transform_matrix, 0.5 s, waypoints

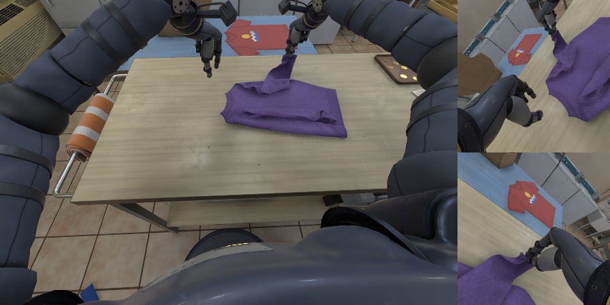R 696 -413 947, 0 0 -100, 97 -24 0, 0, tips 15 39 125, 25 47 125, 7 51 126, -10 43 56, -22 42 51. L 586 -95 1003, 0 0 -100, -79 61 0, 18, tips 15 -24 125, 15 -70 126, 7 -44 75, -10 -40 66, -22 -39 60. Base. Head -15 58. Camera 117 -18 1296, 51 -14 -85, -26 -97 0
right matrix: 0.239 0.971 0.004 0.696 0.971 -0.239 0.000 -0.413 0.001 0.004 -1.000 0.947; gripper: 0.000; thumb: 0.015 0.039 0.125; index: 0.025 0.047 0.125; middle: 0.007 0.051 0.126; ring: -0.010 0.043 0.056; little: -0.022 0.042 0.051
left matrix: -0.611 -0.791 -0.003 0.586 -0.791 0.611 0.000 -0.095 0.002 0.002 -1.000 1.003; gripper: 0.018; thumb: 0.015 -0.024 0.125; index: 0.015 -0.070 0.126; middle: 0.007 -0.044 0.075; ring: -0.010 -0.040 0.066; little: -0.022 -0.039 0.060
base: 0.000 0.000 0.000
head: -0.261 1.013

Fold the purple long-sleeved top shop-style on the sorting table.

right matrix: 0.049 0.999 -0.004 0.654 0.999 -0.049 0.001 -0.402 0.001 -0.004 -1.000 0.989; thumb: 0.020 0.078 0.103; index: 0.017 0.030 0.116; middle: 0.004 0.032 0.114; ring: -0.010 0.044 0.055; little: -0.021 0.041 0.051
left matrix: -0.611 -0.791 -0.003 0.586 -0.791 0.611 0.000 -0.095 0.002 0.002 -1.000 1.002; little: -0.021 -0.039 0.059
